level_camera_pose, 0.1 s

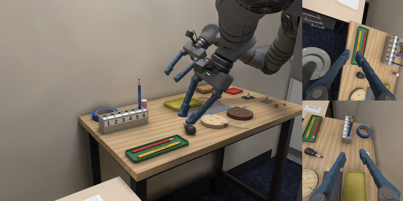R 92 248 1047, -69 67 -29, -62 -33 71, 43. L 106 284 672, -45 89 6, -53 -32 78, 19. Camera 428, 0 33 94, 100 0 0
R523562512431567471438467571043 L526571418455589506447468578019

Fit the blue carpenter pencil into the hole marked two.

R511569505436566462434478572043
